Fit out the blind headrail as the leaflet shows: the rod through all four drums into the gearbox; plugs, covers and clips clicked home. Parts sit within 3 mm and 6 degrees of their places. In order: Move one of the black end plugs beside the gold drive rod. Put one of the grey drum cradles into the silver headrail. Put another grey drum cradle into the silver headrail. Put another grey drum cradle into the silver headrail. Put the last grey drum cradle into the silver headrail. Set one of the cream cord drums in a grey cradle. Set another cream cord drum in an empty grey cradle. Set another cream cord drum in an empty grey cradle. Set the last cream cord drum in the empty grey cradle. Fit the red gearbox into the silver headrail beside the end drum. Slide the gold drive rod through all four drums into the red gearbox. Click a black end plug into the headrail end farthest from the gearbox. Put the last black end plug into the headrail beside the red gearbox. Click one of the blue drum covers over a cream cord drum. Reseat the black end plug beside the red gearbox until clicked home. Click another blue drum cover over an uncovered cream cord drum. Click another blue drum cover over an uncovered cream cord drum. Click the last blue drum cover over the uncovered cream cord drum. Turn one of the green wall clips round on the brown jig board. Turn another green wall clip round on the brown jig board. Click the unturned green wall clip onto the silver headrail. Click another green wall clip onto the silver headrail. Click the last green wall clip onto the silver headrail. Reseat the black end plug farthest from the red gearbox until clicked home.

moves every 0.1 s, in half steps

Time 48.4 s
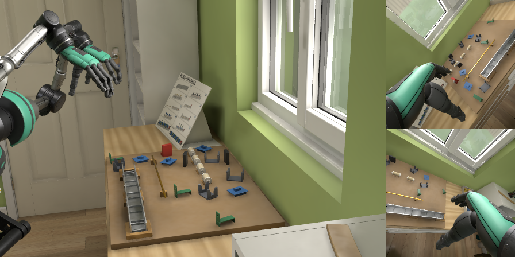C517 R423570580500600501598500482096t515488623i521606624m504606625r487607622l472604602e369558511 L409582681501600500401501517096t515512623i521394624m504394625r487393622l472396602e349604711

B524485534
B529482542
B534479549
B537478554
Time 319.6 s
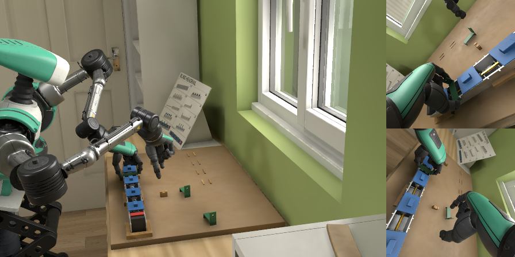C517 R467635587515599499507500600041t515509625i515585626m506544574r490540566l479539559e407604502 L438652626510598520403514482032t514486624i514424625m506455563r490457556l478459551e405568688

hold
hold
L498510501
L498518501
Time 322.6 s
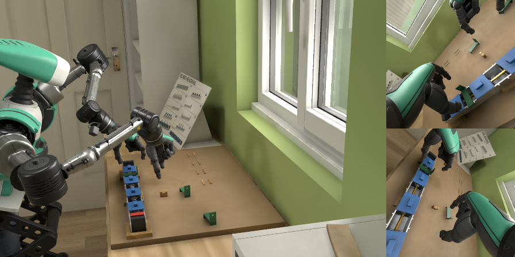C517 R467635587515599499507500600041t515509625i515585626m506544574r490540566l479539559e407604502 L441638627512598518401513493041t515492624i515414626m506457574r490459564l478460558e400563695

L543492522499546498500r500500502e472512568
L553498525497554500500l501500501e468522579
L558502528497560500500r500501501e464532584
L562500530497564500500e464534574
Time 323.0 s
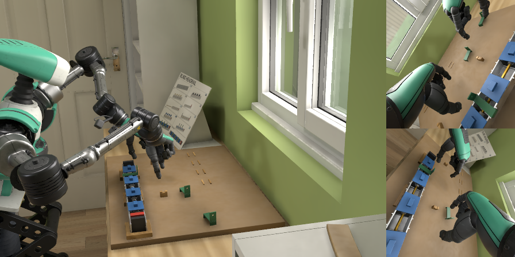C517 R467635587515599499507500600041t515509625i515585626m506544574r490540566l479539559e407604502 L453638632517598512406513532041t515492624i515414626m506457574r490459565l479461559e393567709

L562500530497564500500r500501501
L559500530497562500500
L559502530496560498500
L558502528496556498500
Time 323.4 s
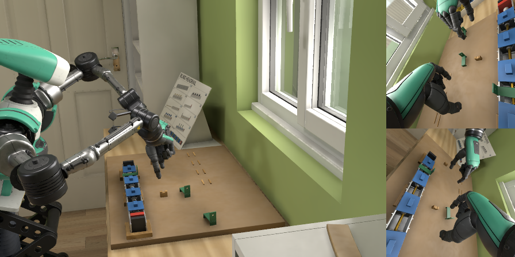C517 R467635587515599499507500600041t515509625i515585626m506544574r490540566l479539559e407604502 L465638637520598503429513569041t515492624i515414626m506457574r490460566l479461559e389574719

L557502527497552500500e512558516
L551510523497550500500e521584514
L544524524497546500500e525584503
L535534518499538498500
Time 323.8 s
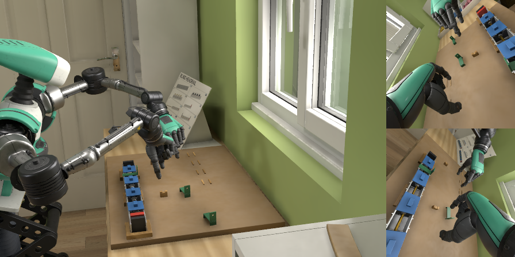C517 R467635587515599499507500600041t515509625i515585626m506544574r490540566l479539559e407604502 L475641642519598494457513589041t515492624i515414626m506457574r490460566l479461559e393589721

L520534510500526497500
L507532502499516498500
L503514500
hold
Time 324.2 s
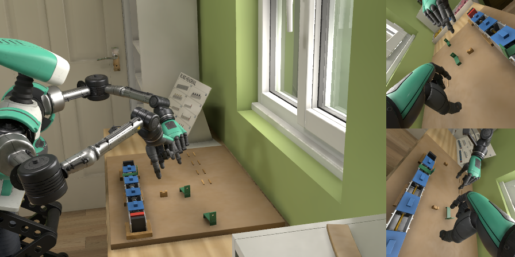C517 R467635587515599499507500600041t515509625i515585626m506544574r490540566l479539559e407604502 L477646642519598492466515593041t515492624i515414626m506457574r490460566l479461559e395596720

hold
L498500501
hold
hold
L501500502
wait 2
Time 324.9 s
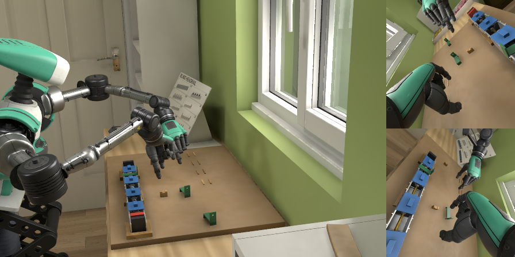C517 R467635587515599499507500600041t515509625i515585626m506544574r490540566l479539559e407604502 L477646643519598492466514593041t515492624i515414626m506457574r490460566l479461559e395596720

hold
B500497500
B500487500
B500473499
L499498493503500500500 B501460499
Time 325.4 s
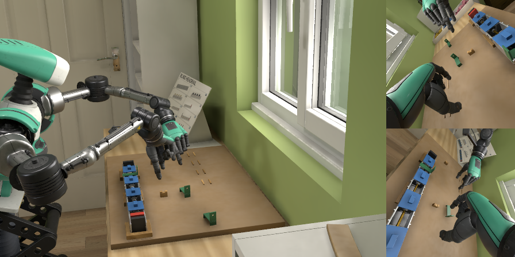C517 R468634582515599498507501600041t515509625i515585626m506544574r490540566l479539559e408604497 L478646638519598491466515593041t515492624i515414626m506457574r490460566l479461559e396596715

B501451499
B501446499
B500446498
B500452499
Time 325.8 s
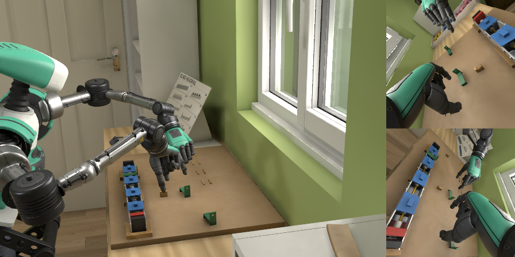C517 R473635559515599499507500600041t515509625i515585626m506544574r490540566l479539559e412604475 L483646615519598492466514593041t515492624i515414626m506457574r490460566l479461559e401596693

B500463499
B501476499
hold
hold
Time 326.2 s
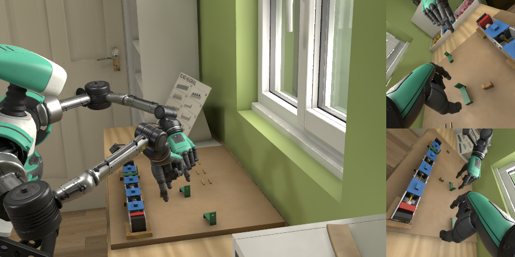C517 R475635548515599499507500600041t515509625i515585626m506544574r490540566l479539559e414604464 L486646604519598493466513593041t515492624i515414626m506457574r490460566l479461559e404595682

hold
hold
hold
hold
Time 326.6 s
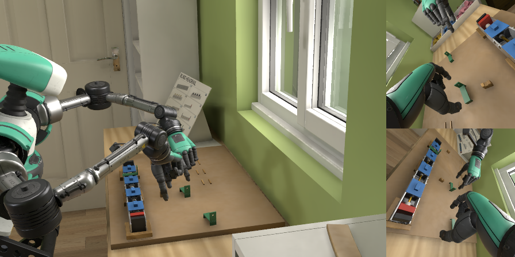C517 R475635548515599499507500600041t515509625i515585626m506544574r490540566l479539559e414604465 L485646604519598492466514593041t515492624i515414626m506457574r490460566l479461559e404596682

hold
hold
hold
hold
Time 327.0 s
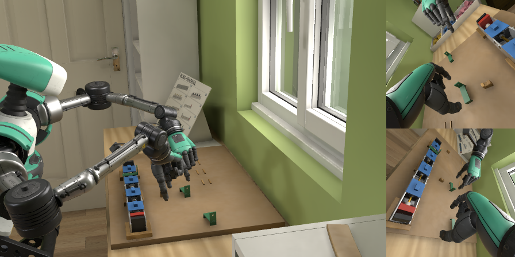C517 R475635549515599499507500600041t515509625i515585626m506544574r490540566l479539559e414604465 L485646605519598492466514593041t515492624i515414626m506457574r490460566l479461559e404596682

L499514498
L499528498
L499538498500502500500
L500540500
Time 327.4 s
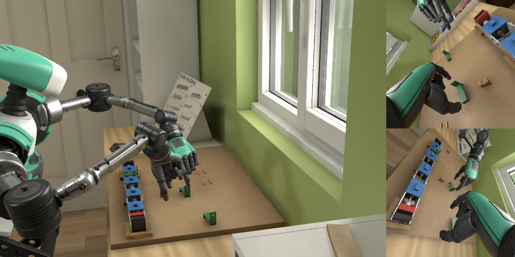C517 R475635549515599499507500600041t515509625i515585626m506544574r490540566l479539559e414604465 L485651604519598492467514593041t515492624i515414626m506457574r490460566l479461559e404598682

L500538500
L500532500
L500522500
L500514500
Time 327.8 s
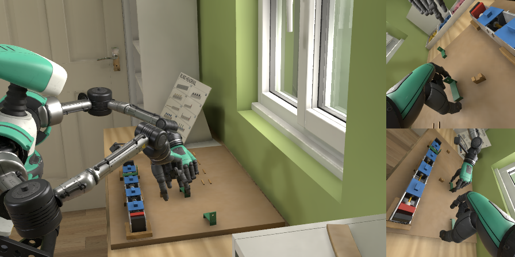C517 R475635549515599499507500600041t515509625i515585626m506544574r490540566l479539559e414604465 L486658604519598492467514593041t515492624i515414626m506457574r490460566l479461559e405602682

hold
hold
hold
Lt500496500i499504500
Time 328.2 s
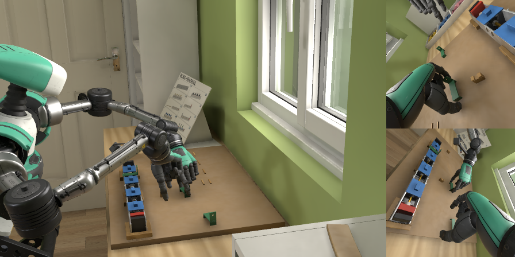C517 R475635548515599499507500600041t515509625i515585626m506544574r490540566l479539559e414604465 L486659604519598492467514593041t515492624i515414626m506457574r490460566l479461559e405602682

hold
Li500504500
Lt500496500i500505500
Lt500496500i500505500
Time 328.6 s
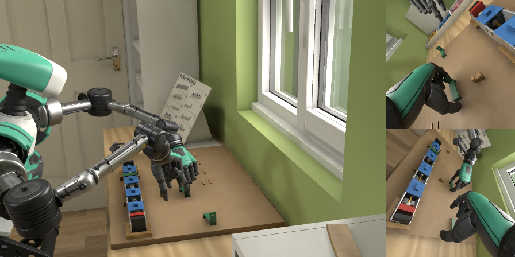C517 R475635549515599499507500600041t515509625i515585626m506544574r490540566l479539559e414604465 L485659605519598492467513593038t515491624i515419626m506457574r490460566l479461559e405602682

Lt500496500i500505500
Lt500496500i500506500
Li500506500
Lt501495500i501505499
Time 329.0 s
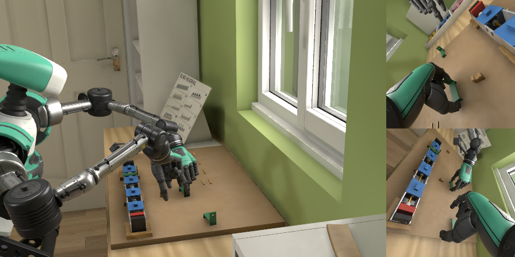C517 R475635549515599499507500600041t515509625i515585626m506544574r490540566l479539559e414604465 L486659604519598492467514593034t514490624i515424626m506457574r490460566l479461559e405602682

Lt501487499i501511498m500500498r500500497l500500498
Lt502479497i502518496m500500497
Lt502478497i502519496m500500497r500500497l501500497
Lt502477496i503521495m500500497r500500497
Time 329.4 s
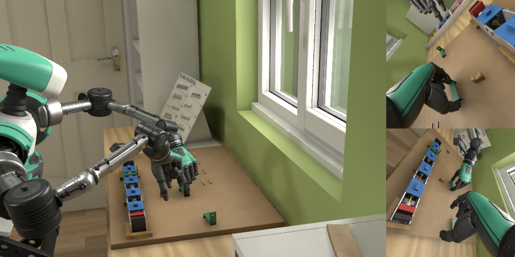C517 R475635549515599499507500600041t515509625i515585626m506544574r490540566l479539559e414604465 L486659604519598492467514593032t515488624i515425625m506457571r490460563l479461557e405602682

Lm500500497l501499498
Lt502478497m500500497r500500497l500500498
L499498498m500500497l500500498
L499492498m500500497r500499497l500500498
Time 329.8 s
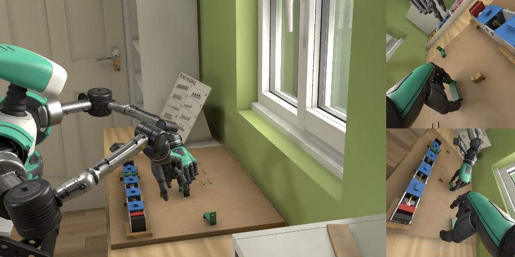C517 R475635549515599499507500600041t515509625i515585626m506544574r490540566l479539559e414604465 L485659604519598492467514593032t515488624i516425625m506456567r490460560l479460554e405602682

L500482500e500484500
L497468500500496500500m500500497r500499498l500499498
L495454497500490500500
L487444490501478502500m500499498r500499498
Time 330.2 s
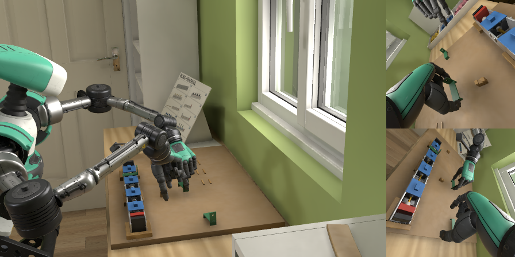C517 R475635548515599499507500600041t515509625i515585626m506544574r490540566l479539559e414604465 L485653604519598493464514592032t515488624i516425625m506456564r490459558l478459552e404597682

L473436478501464504500
L458442467501454507500m500499499r500499499l500499499
L451460460501448507500e488408484
L447476458499446508500e494432479
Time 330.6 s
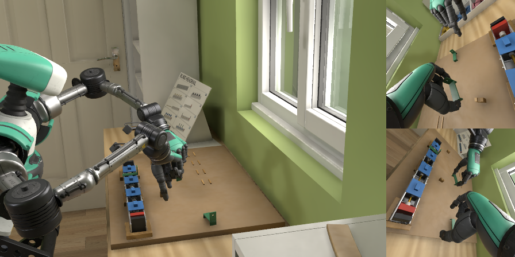C517 R475635549515599499507500600041t515509625i515585626m506544574r490540566l479539559e414604465 L477642598517599499437511577032t515488624i516425625m506455563r490458556l478458551e401581681

L443486456498442507500r499499499e503458478
L440494453498436507500
L439496451497432505500
L439496451497432505500e530466438
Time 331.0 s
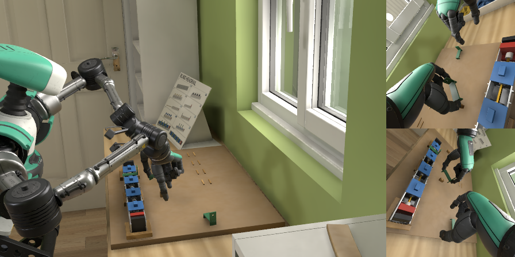C517 R475635549515599499507500600041t515509625i515585626m506544574r490540566l479539559e414604465 L465640589512599503410510542032t515488624i516425625m506455563r490457556l478458551e403573675

L439498451497432505500e536470423
L440500453497434505500e537476417
L446508461497442505500e531480420
L457518468497454505500
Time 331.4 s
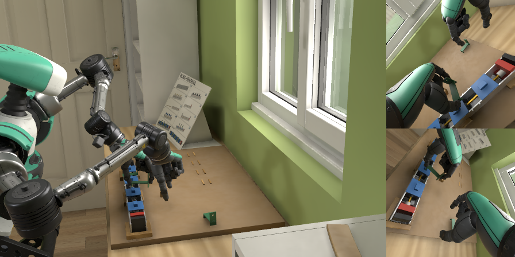C517 R475635548515599499507500600041t515509625i515585626m506544574r490540566l479539559e414604465 L452641580508600504400508497032t515488624i516425625m506455563r489457556l478458551e410568659

L473528478498468504500
L486534488500482503500
L495524497501492502500
hold
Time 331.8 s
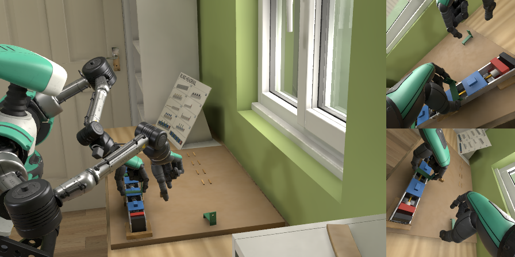C517 R475635548515599499507500600041t515509625i515585626m506544574r490540566l479539559e414604465 L448646577505600504402506481032t515488624i516425625m506455563r489457556l478458551e414570651

hold
hold
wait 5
L502500499
L504502499504500505500
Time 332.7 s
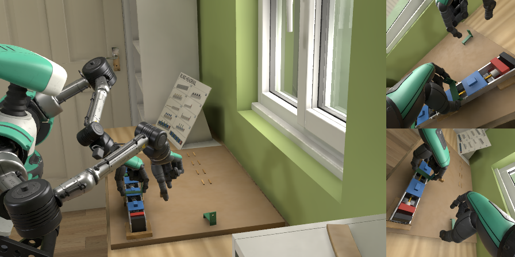C517 R475635548515599499507500600041t515509625i515585626m506544574r490540566l479539559e414604465 L449646577505600505402506481032t515488624i516425625m506455563r489457556l478458551e414570651

L506504501
L501508502502500503500
L498510501
L497508502
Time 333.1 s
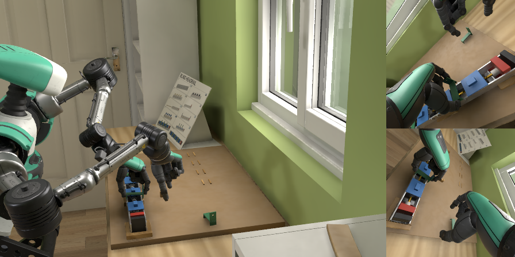C517 R475635548515599499507500600041t515509625i515585626m506544574r490540566l479539559e414604465 L449648577503600507402504481032t515488624i516425625m506455563r489457556l478458551e415571650

L497504502
L498502501
L497502500t503478496
L499506498
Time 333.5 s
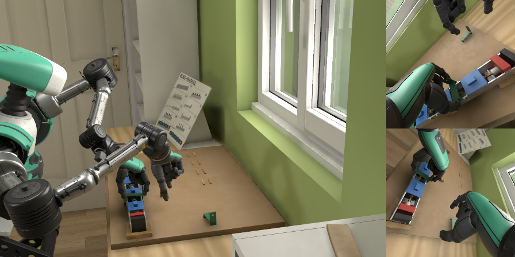C517 R475635548515599499507500600041t515509625i515585626m506544574r490540566l479539559e414604465 L449649578503600507402504481032t515488624i516425625m506455563r489457556l478458551e415571650

L499508498502500499500
L498510497508500497500
L498510494516500495500
L499512493518500494500
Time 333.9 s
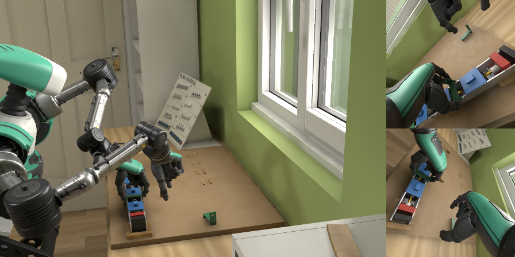C517 R475635549515599499507500600041t515509625i515585626m506544574r490540566l479539559e414604465 L448650578505599512402508481032t516488624i515425625m506455562r489457556l478458551e416571646

L502500499500500500500
hold
L501500502497500502500
L499500498
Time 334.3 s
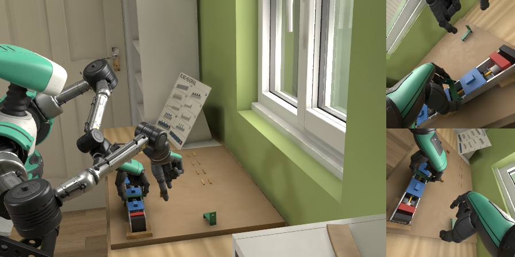C517 R475635549515599499507500600041t515509625i515585626m506544574r490540566l479539559e414604465 L449650578505599512402507481032t516488624i515425625m506455563r489457556l478458551e416571646

hold
hold
hold
L499498498502502499500
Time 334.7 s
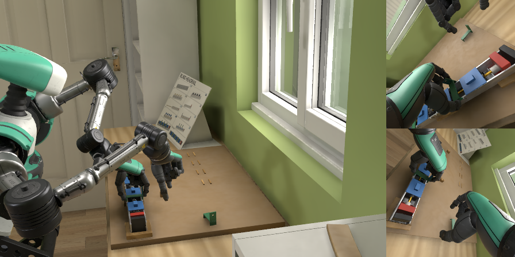C517 R475635549515599499507500600041t515509625i515585626m506544574r490540566l479539559e414604465 L449650578505599513402507481032t516488624i515425625m506455563r489457556l478458551e416571646

L499492498
L499488498t501478497
L500488500
L500488500
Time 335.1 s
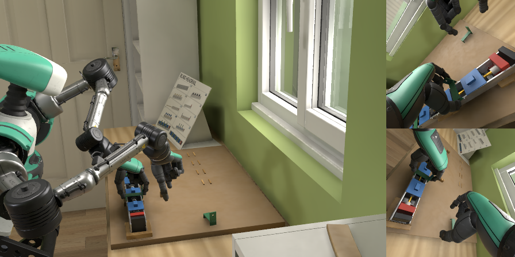C517 R475635548515599499507500600041t515509625i515585626m506544574r490540566l479539559e414604465 L448648577506599513402508482032t516488624i516425625m506455562r489457556l478458551e415570646

L500488500
L503492500504502505500
L506498501507506509500
L504502499507506509500
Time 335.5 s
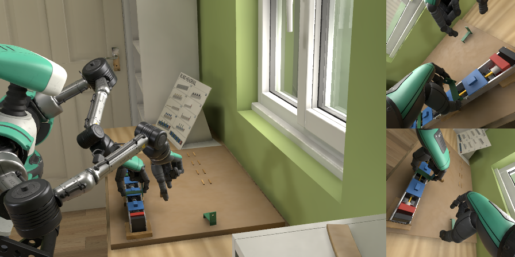C517 R475635548515599499507500600041t515509625i515585626m506544574r490540566l479539559e414604465 L449647577503599516402505484032t516488624i516425625m506455562r489457556l478458551e415570646

hold
hold
L500498500
L500498500493498501500
